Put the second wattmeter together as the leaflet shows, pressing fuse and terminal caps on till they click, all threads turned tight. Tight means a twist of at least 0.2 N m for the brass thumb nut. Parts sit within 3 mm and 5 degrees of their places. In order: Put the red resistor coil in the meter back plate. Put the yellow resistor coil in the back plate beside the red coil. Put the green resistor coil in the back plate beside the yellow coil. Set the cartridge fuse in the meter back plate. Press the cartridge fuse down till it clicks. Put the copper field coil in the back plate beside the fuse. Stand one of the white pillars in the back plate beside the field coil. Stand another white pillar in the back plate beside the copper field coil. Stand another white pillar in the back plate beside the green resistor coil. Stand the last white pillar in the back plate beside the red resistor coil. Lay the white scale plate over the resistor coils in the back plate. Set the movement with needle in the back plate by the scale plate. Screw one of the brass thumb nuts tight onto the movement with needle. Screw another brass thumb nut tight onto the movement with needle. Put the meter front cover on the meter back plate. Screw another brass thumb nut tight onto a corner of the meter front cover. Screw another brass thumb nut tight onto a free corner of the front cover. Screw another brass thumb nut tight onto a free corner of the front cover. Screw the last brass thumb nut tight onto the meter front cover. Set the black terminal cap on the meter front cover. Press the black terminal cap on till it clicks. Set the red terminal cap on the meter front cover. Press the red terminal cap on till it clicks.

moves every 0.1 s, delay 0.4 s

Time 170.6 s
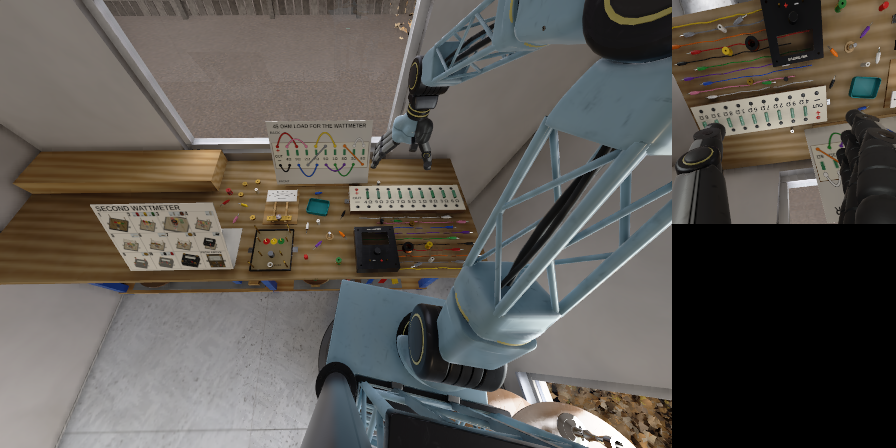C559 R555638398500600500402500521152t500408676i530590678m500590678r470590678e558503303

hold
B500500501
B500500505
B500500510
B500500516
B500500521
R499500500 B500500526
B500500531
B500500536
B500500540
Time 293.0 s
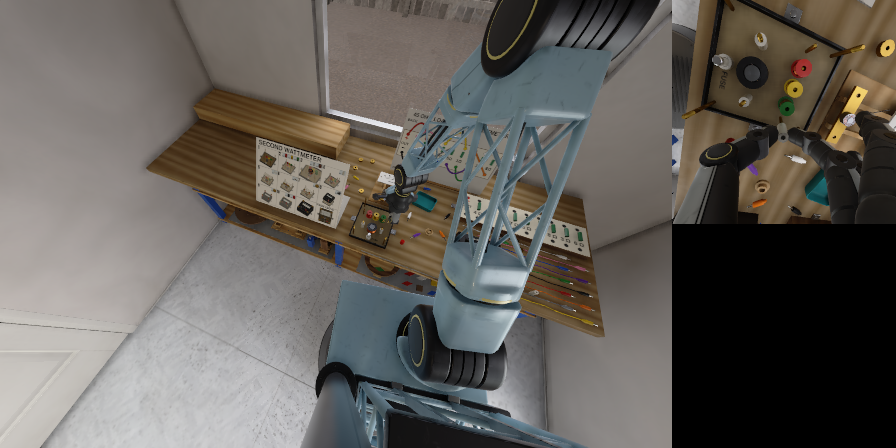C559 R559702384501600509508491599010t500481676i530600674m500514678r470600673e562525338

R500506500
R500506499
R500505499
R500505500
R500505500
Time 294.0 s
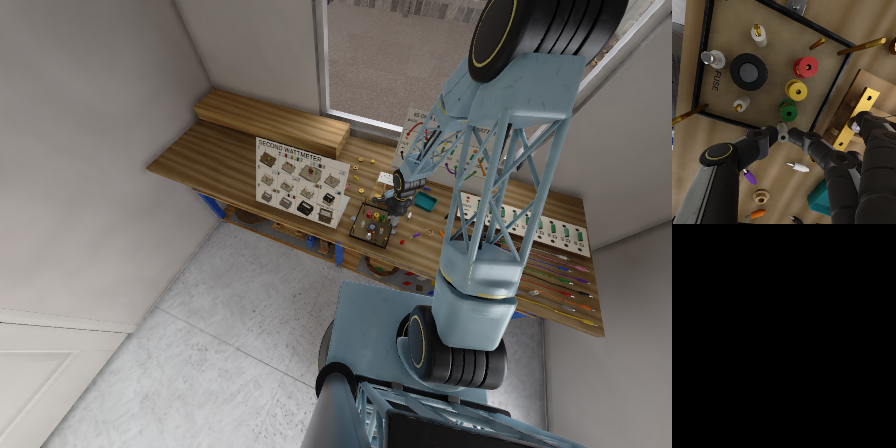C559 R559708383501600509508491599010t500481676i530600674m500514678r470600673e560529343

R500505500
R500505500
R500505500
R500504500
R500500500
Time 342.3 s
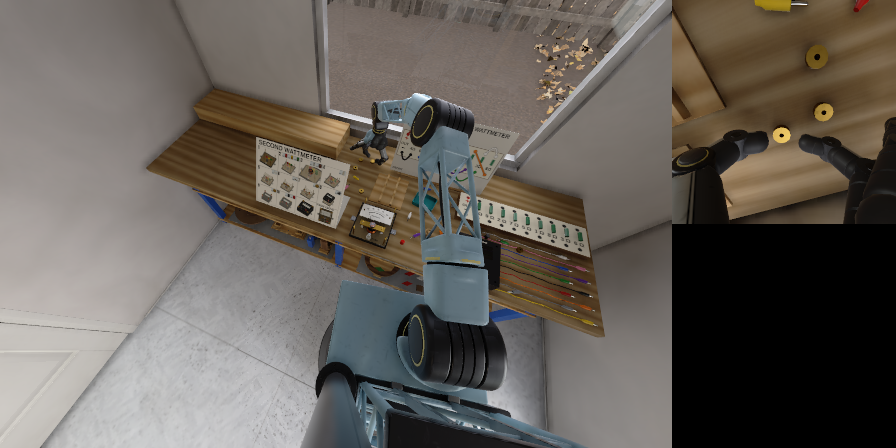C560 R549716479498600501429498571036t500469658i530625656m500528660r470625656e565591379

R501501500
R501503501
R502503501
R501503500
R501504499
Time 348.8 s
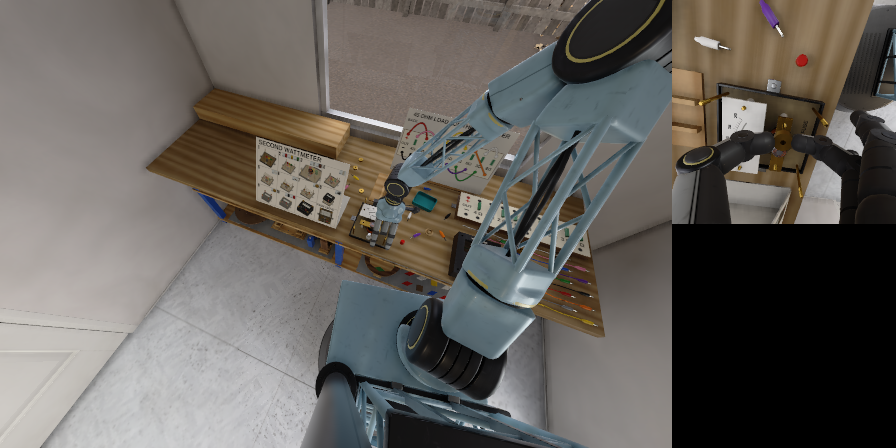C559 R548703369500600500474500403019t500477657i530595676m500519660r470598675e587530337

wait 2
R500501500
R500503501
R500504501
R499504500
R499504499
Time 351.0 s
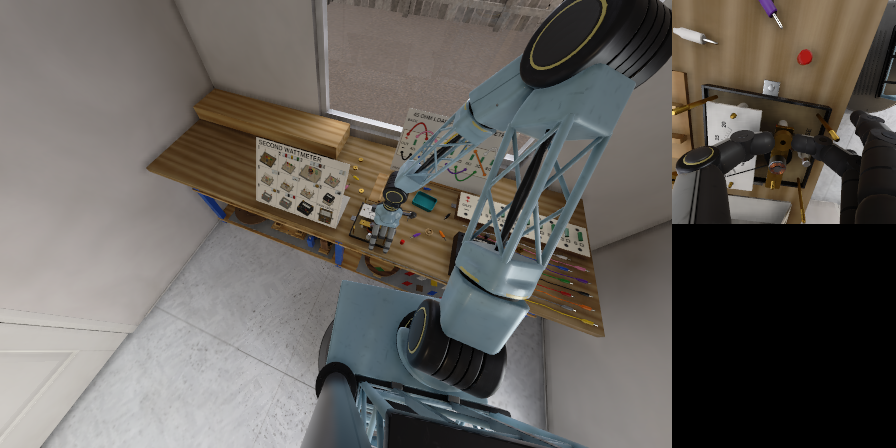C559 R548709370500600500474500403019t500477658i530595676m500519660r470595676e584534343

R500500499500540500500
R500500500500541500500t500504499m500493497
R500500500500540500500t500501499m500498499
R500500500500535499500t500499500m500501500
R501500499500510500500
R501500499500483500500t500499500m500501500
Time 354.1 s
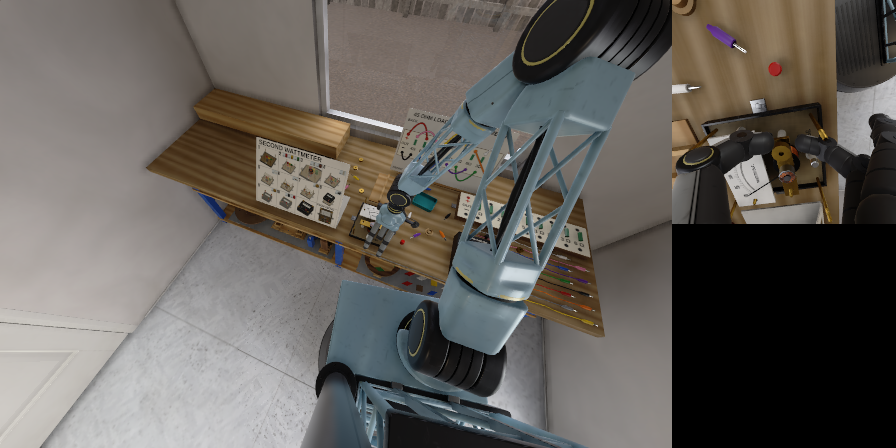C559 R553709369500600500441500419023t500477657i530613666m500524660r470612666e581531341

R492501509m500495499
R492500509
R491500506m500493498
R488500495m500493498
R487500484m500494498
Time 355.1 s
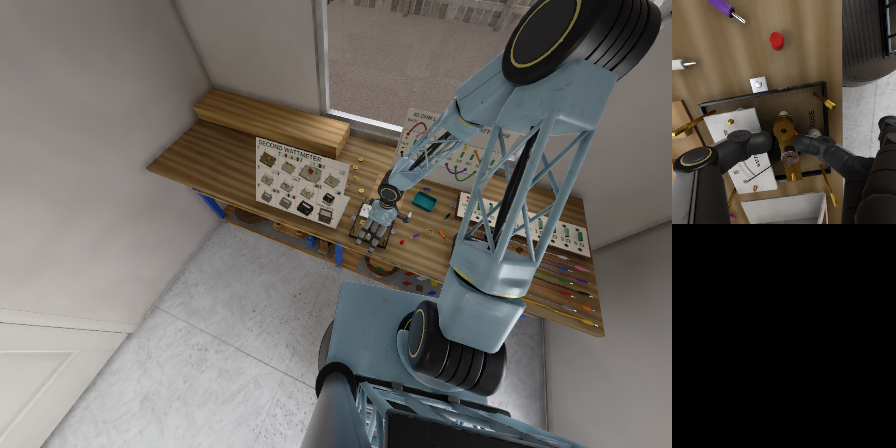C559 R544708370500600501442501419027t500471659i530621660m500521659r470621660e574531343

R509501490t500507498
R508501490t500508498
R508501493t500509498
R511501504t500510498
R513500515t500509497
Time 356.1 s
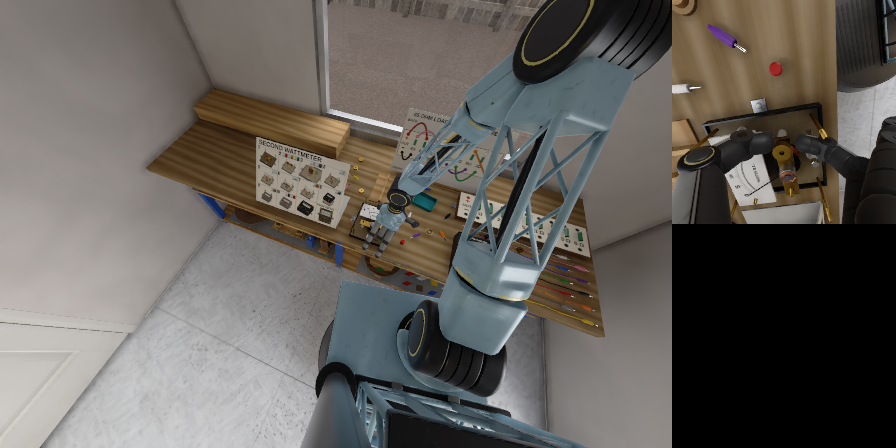C559 R553709370500600500441500419022t500479657i530624658m500524660r470623659e581531341

R492501509m500495499
R492500509m500494498r500503497
R493500507
R495500504m500493498
Rm500494498
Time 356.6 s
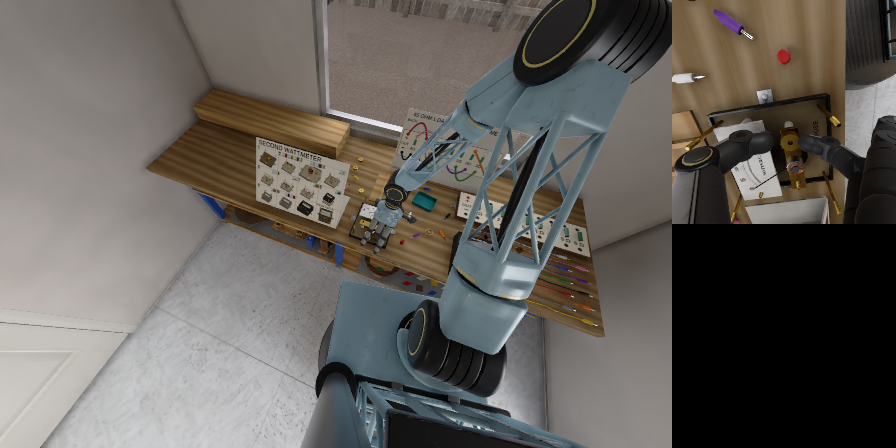C559 R549709372500600500442500419030t500474658i530622660m500528661r470622659e580532343

hold
hold
R494500490
R489499482m500498499
R492499482
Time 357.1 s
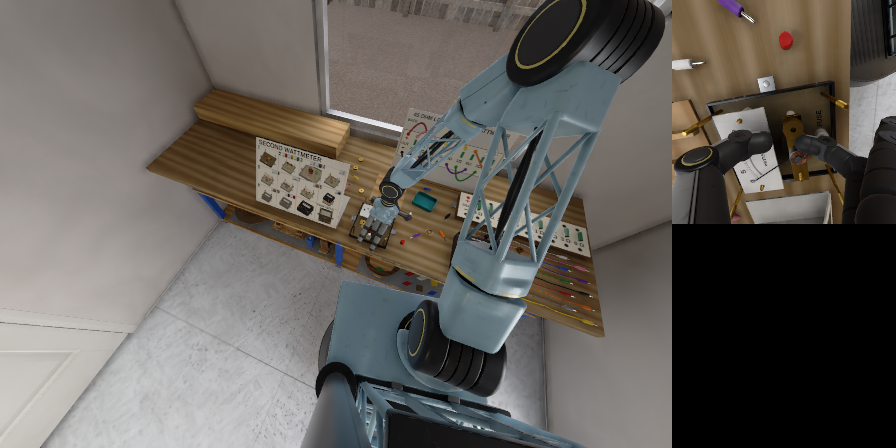C559 R546709374500600501441500419026t500474658i530623659m500523660r470622660e579533344

R502500489m500502501r500504496
R509501492m500503501
R511501492t500504498
R510501490t500506498r500502498
R508501490t500507497
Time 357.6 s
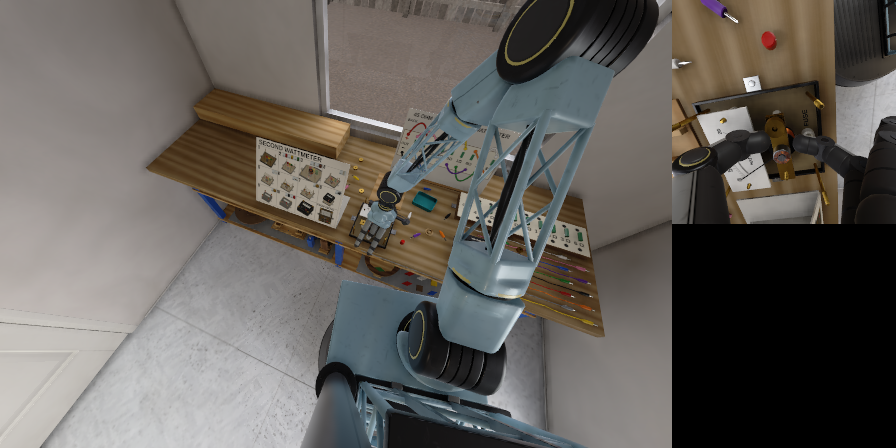C560 R544708369500600501442501419028t500470659i530623659m500521659r470622659e573531343

R508501490t500508497
R508501493t500509497
R511501504t500510497
R513500515
R508500516t500503499
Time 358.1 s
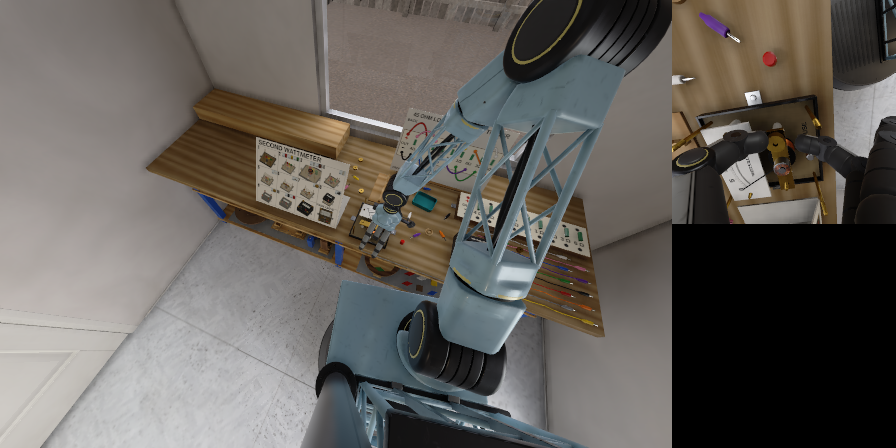C559 R549709366500600501441501419031t500469659i530623659m500524660r470621660e575530341

R498500510t500498501
R491500506t500496501r500505496
R489500507t500496501
R491501508
R492500509m500496499r500501499
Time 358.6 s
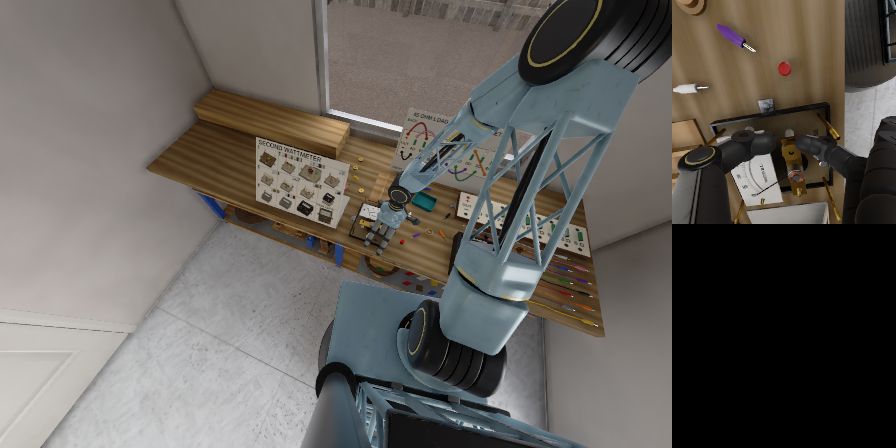C559 R552709370500600500442500419024t500478657i530623659m500525660r470621661e581532342

R492500509m500494499
R491500506
R488500495m500493498e492500502
R487500484e485496500
R493500483m500499499e487494498
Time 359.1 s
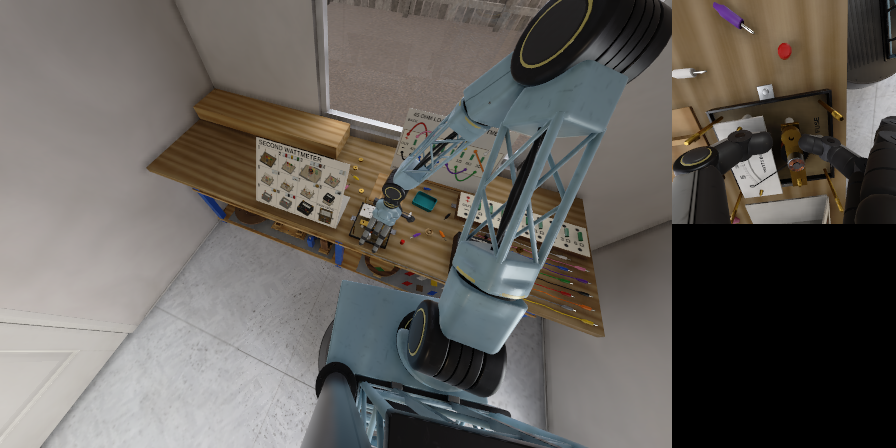C559 R548709373500600500442500419031t500474657i530623659m500528661r470625657e579533343

R501500489m500502500e494496497
R509501491e502498497
R512501491t500505499m500502501e505499497
R510501490t500506498e503498498
R508501490t500507498e500498498
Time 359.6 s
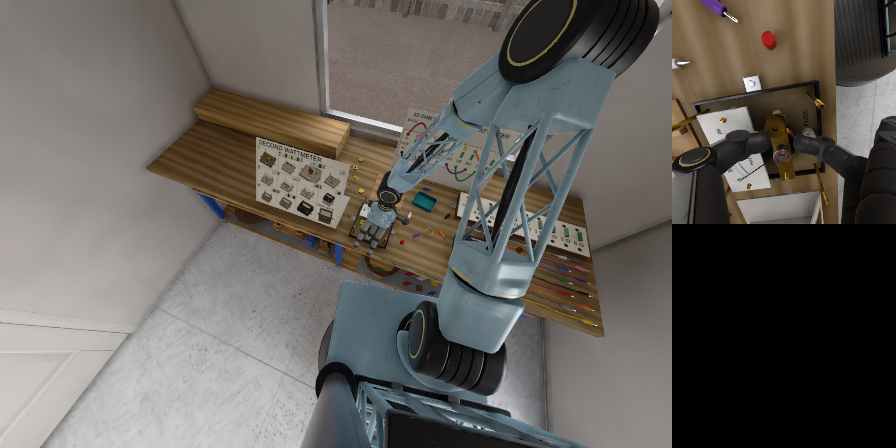C559 R544708369500600501442501419029t500470659i530623659m500522659r470625657e575531343

R508501490t500508498e500498498
R509501493t500509498e503499498
R511501504t500510497e513503499
R513501515t500509497e522507500
R508500516t500503499e517507501
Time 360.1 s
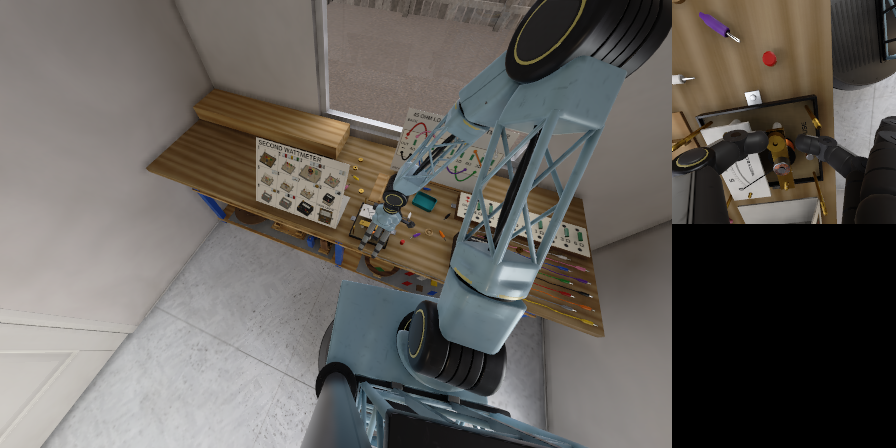C559 R549709366500600501442501419032t500469659i530623659m500524660r470625657e576530341

R499500510t500498501e506504503
R491500506t500496501e497502504
R489500507t500496501e494502504
R490500508m500497499e495502504
R492500509m500495498e497503504
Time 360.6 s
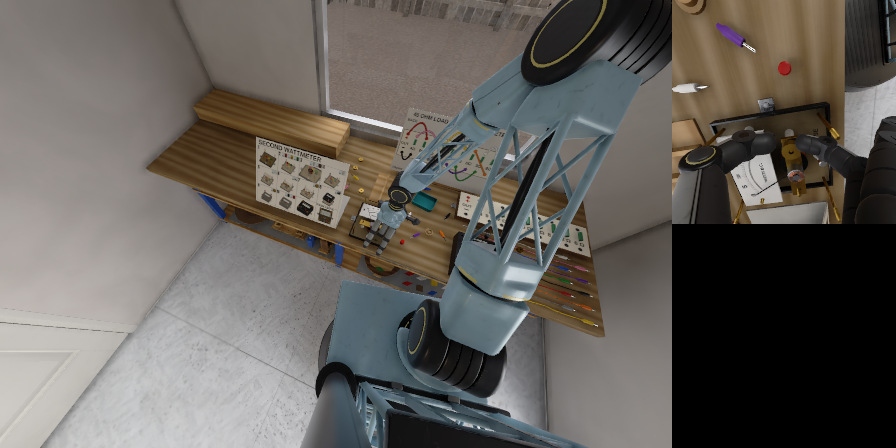C559 R552709370500600500441500419024t500478657i530623659m500525661r470625657e582532342

R492500509e497503504
R491500506m500494498e495502503
R488500494m500494498
R487500483m500495499
R494500483m500500501
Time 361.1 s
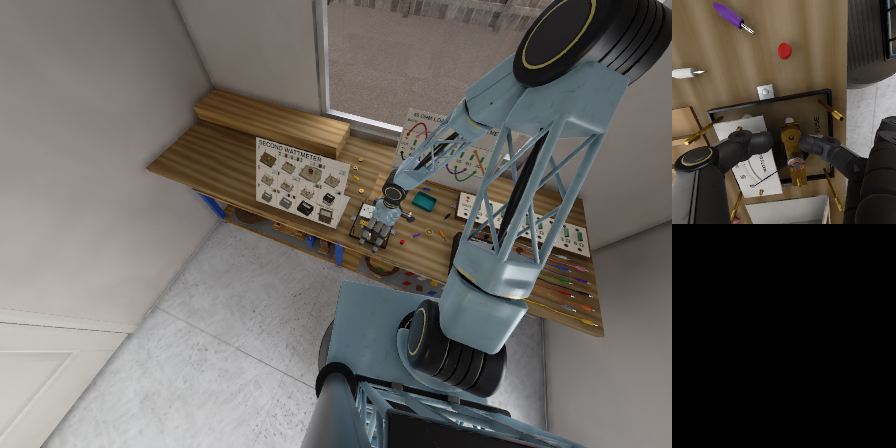C559 R548709373500600500442500419030t500474658i530623659m500527661r470625657e580533343

R502500490m500502501
R509501492
R511501491t500504498
R509501490t500506498
R508501490t500507497
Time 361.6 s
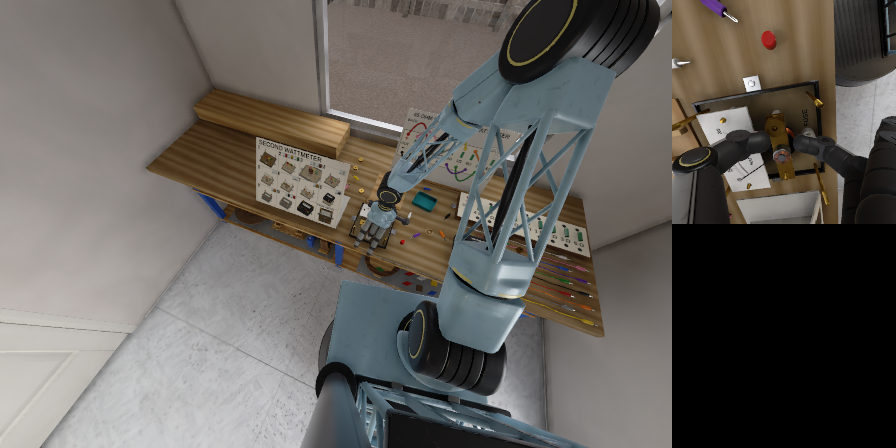C560 R544709369500600501442501419029t500470659i530623659m500522660r470625657e574531343

R508501490t500508497
R509501492t500509497
R511501504t500510497
R513500515t500508497
R507500517t500503499
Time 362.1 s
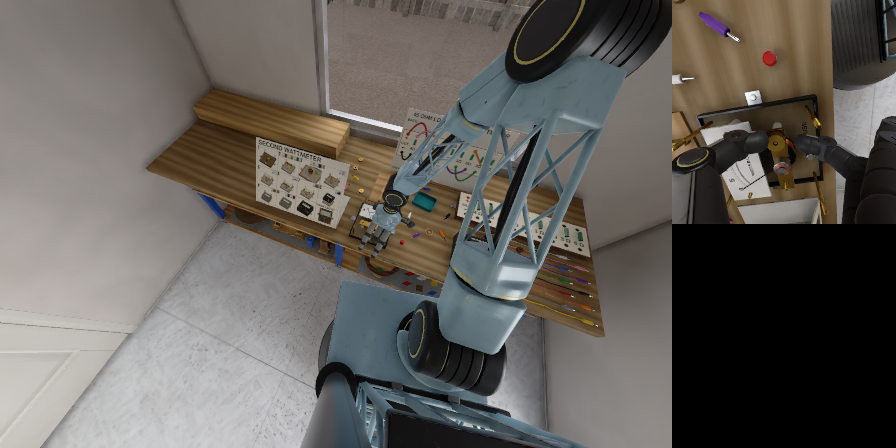C559 R549709366500600501441501419031t500469659i530623659m500524660r470625657e575530341

R498500510t500497501
R491500506
R489500507
R491500508
R492500509m500496499
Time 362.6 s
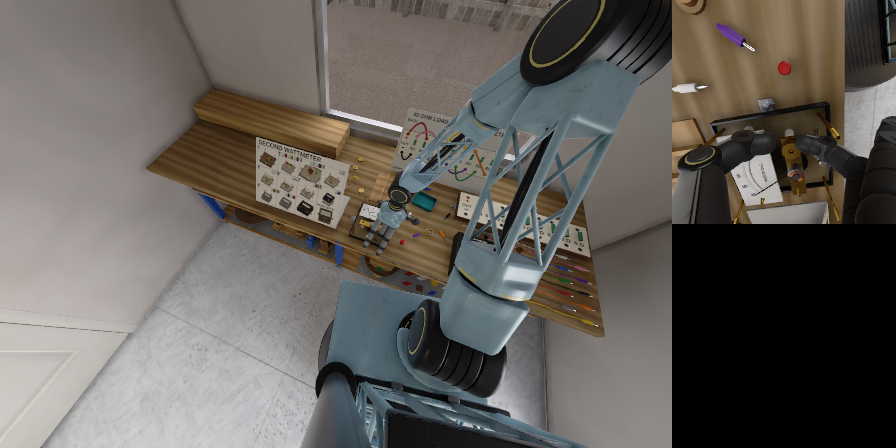C559 R552709370500600500442500419025t500477657i530623659m500525660r470625657e582532342

R491500509m500495498
R491501508m500493498
R495501504
Rm500495499
hold
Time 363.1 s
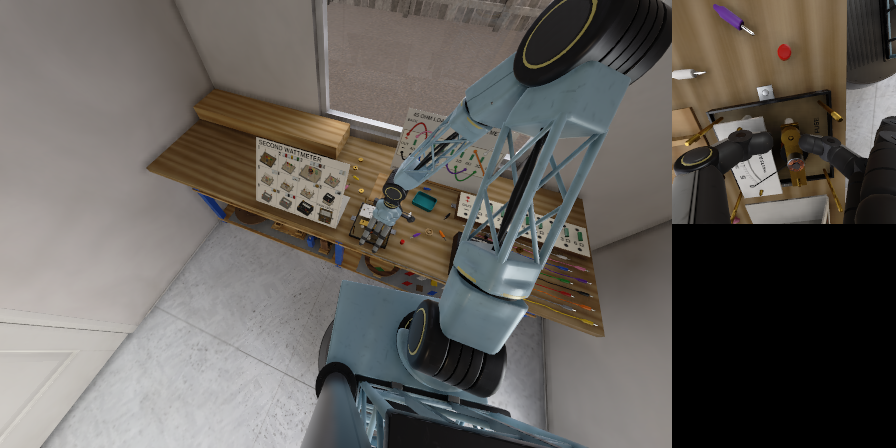C559 R548709373500600500442500419030t500474657i530623659m500527661r470625657e580533343

hold
R494500491m500499500
R489500482
R492499482m500501500
R501499489m500502500
R509500492t500502499m500502501
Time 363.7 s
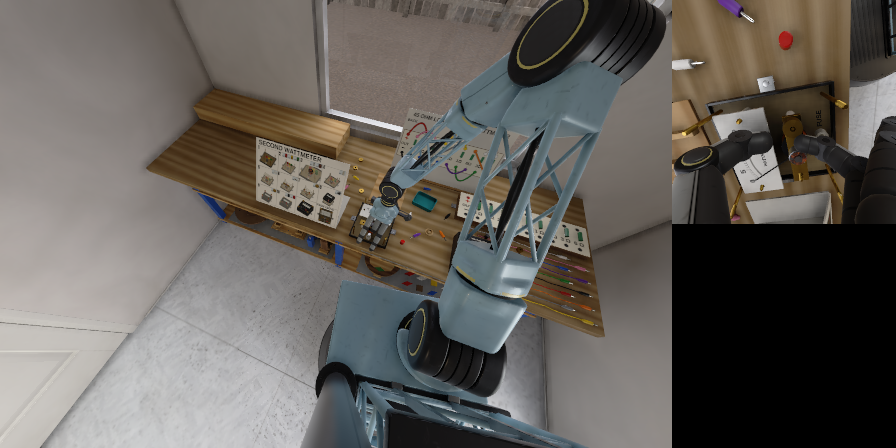C559 R546709373500600500441500419024t500474658i530623659m500522659r470625657e578533344

R513501491
R512501489t500505498
R510501489t500507497m500501500
R510501488
R509502489t500509498
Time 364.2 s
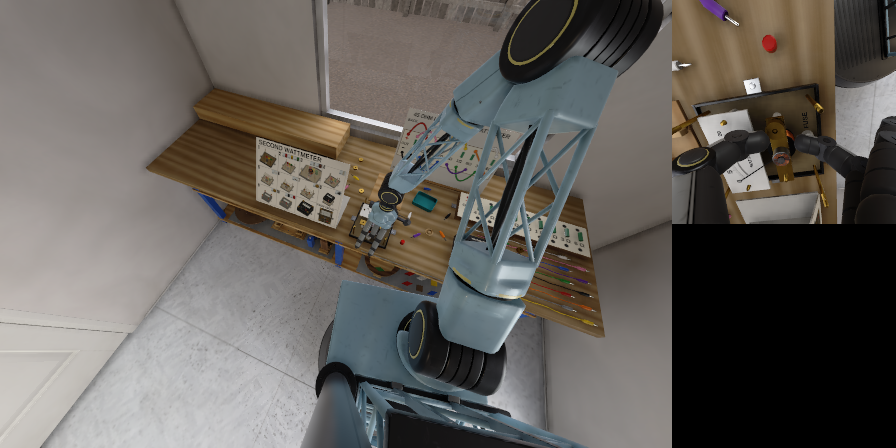C560 R546708368500600501442501418031t500469660i530623659m500523660r470625657e575531342

Rt500509497
Rt500509497
hold
hold
R505500508t500503498m500501500
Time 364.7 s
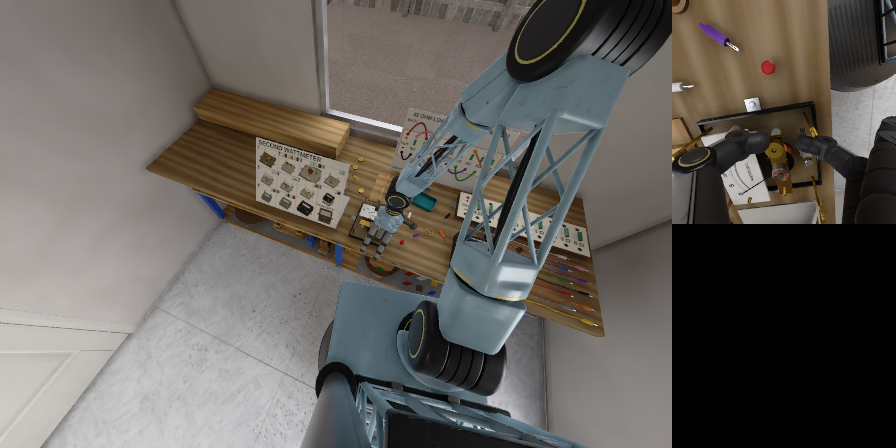C559 R550709365500600501441501419028t500473658i530623659m500524660r470625657e575529341

R508500515
R499501514t500500499
R488502507500498500500t500496501
R486501503500489500500t500495502
R495501501500479500500t500500502i500502498m500498500
R501501500500473500500t500500501m500495500
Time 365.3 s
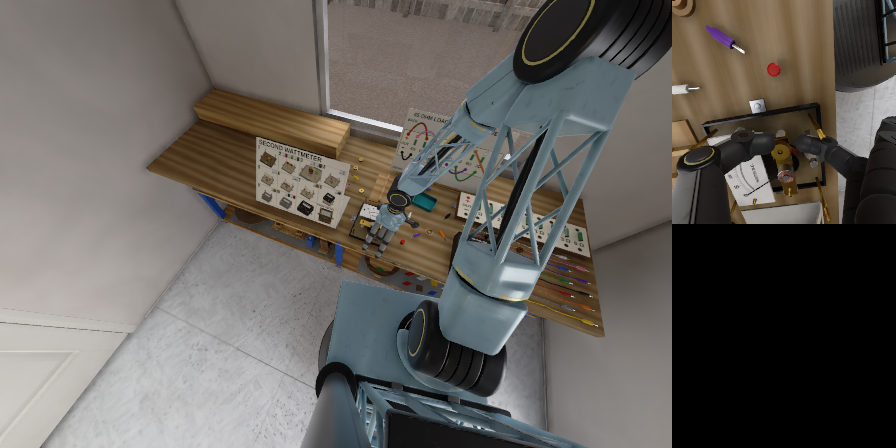C559 R552709368500600500441500419024t500478656i530623659m500525660r470625657e580531341

R500500500500474500500m500495500
R500500500500484500500i500502498m500495500
Rm500495500
Rm500495500
Rt500503498i500502498m500495497r500499501
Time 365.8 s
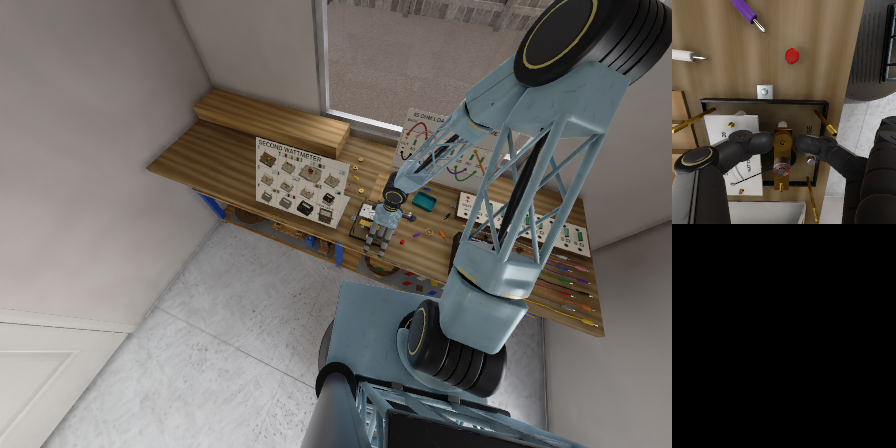C559 R548709370500600500468500405024t500475658i530623659m500522660r470625657e583533343

Rt500511495i500499501m500484491r500495504
Rt500517491i500496504m500475483r500493506
Rt500518491i500493506m500473482r500493506
Rt500518491i500491506m500471482r500492506
Ri500492506r500492506
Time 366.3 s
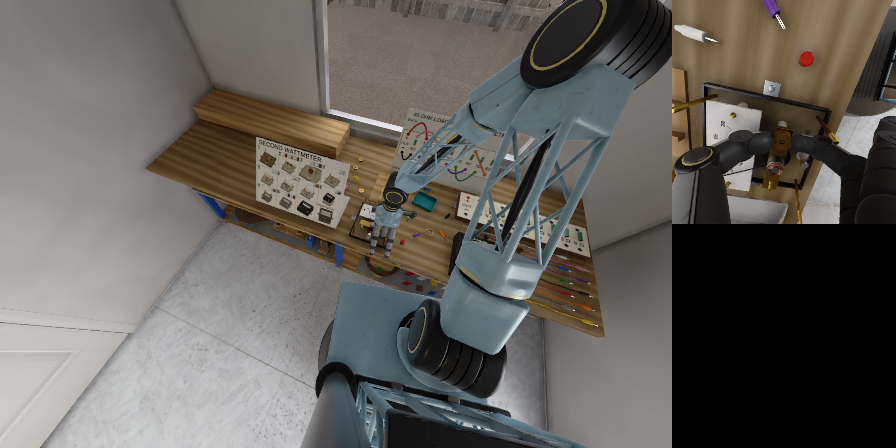C559 R548709369500600500477500403018t500476657i530621660m500517660r470623658e584534343

Ri500492505m500471481r500492506
R500500500500502500500t500518490i500492505r500492505
R500501500500510500500r500492505
R500501500500519500500i500494504
R499501500500524500500i500494503r500494503
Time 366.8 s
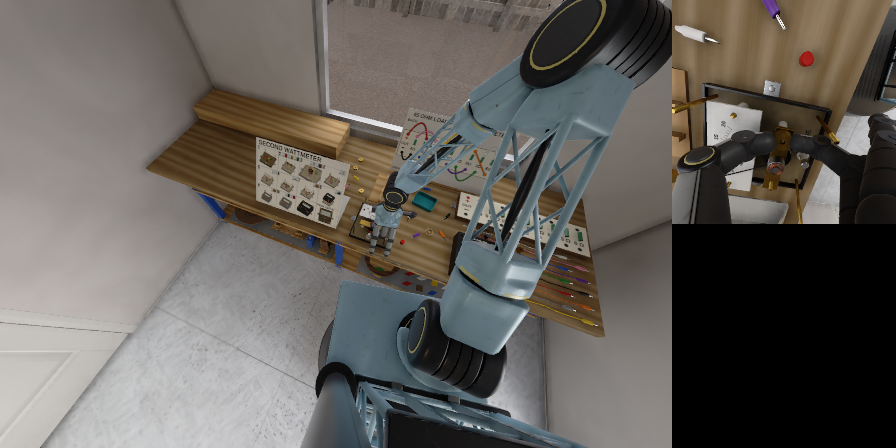C559 R548709369500600500477500403016t500478657i530611668m500517660r470613667e584534343

R500501500500526500500
R500501500500526500500i500499500r500495502
R500501500499526500500i500497501r500495502
R500501500499526500500r500495502
R500501500500526500500
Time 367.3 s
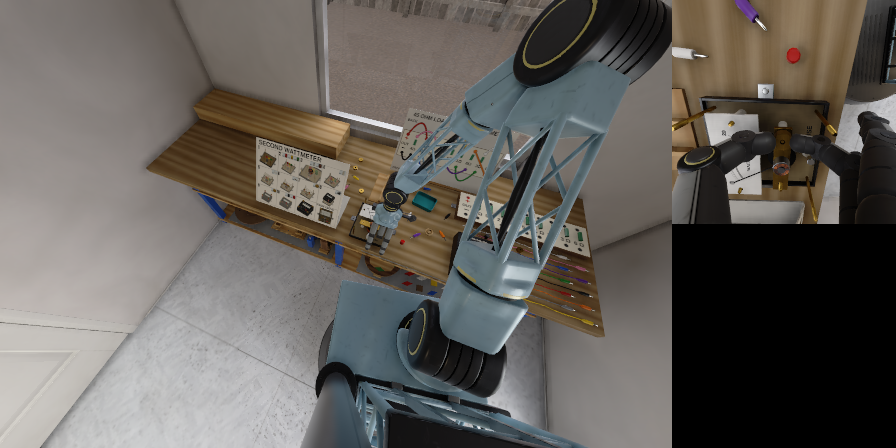C559 R548709369500600501452501412016t500478657i530601674m500517660r470602673e578532343

R500501500500526500500i500497501
R500501500500524500500
R500501500500516500500
hold
hold
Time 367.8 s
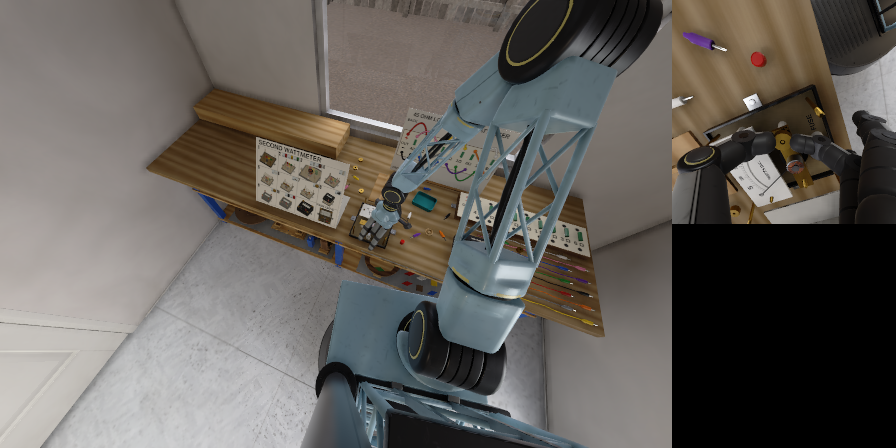C559 R548709370500600501419501442016t500478657i530597675m500517660r470596676e571530343

R500500500500500500500
hold
hold
hold
hold
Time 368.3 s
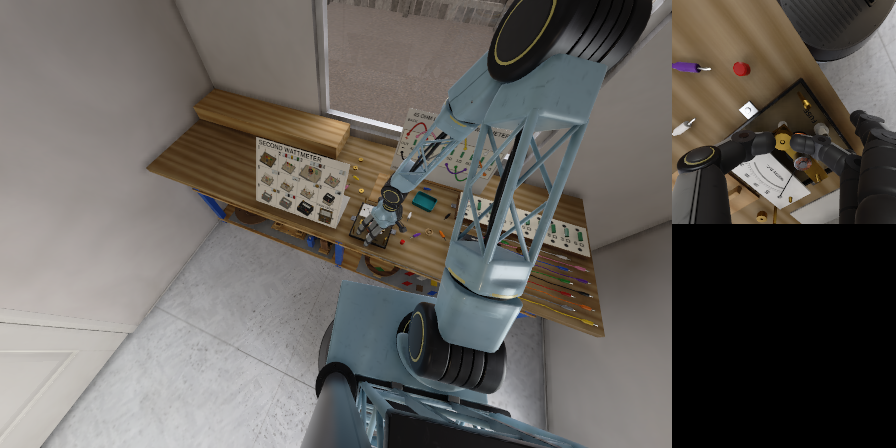C559 R548709370500600500410501456016t500478657i530595676m500517660r470595676e569530343

Rt500513493m500478487
R500499500t500504498m500493497
Rt500499500m500500501
R500498500m500501500
Rt500499500
R500498500t500499500m500500499
R500497500t500496500m500503499
R500494500t500493500i500511494m500509499r500511494
